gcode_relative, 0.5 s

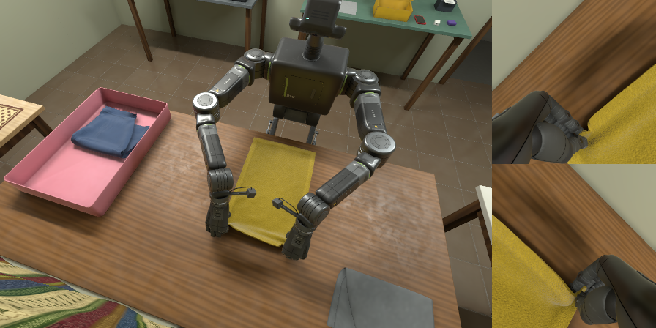R 692 -136 26, -21 0 -98, 97 14 -21, 0, tips 8 59 115, 22 51 124, 3 66 129, -13 74 122, -28 76 110. L 699 99 30, -20 0 -98, -97 11 20, 0, tips 19 -38 125, 21 -53 126, 3 -50 127, -13 -47 121, -28 -49 109. Base. Camera 972 16 870, -55 -16 -82, -31 95 2

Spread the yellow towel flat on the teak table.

T1 G91 G1 X3.8 Y0.1 Z1.8 A0.0 B0.0 C0.0 S51.1
T1 M100 (thumb) -0.7 -12.7 -0.8
T1 M100 (index) 0.5 15.3 0.0
T1 M100 (middle) 0.0 17.7 -0.1
T1 M100 (ring) -0.1 15.6 0.5
T1 M100 (little) 1.0 13.1 -1.1
T2 G91 G1 X3.8 Y-0.1 Z-0.1 A0.0 B0.0 C0.0 S51.1
T2 M100 (thumb) -5.7 62.5 20.5
T2 M100 (index) 2.1 -49.2 8.8
T2 M100 (middle) -0.9 -38.0 5.0
T2 M100 (ring) 0.8 -25.9 -0.6
T2 M100 (little) 1.7 -27.0 -0.6
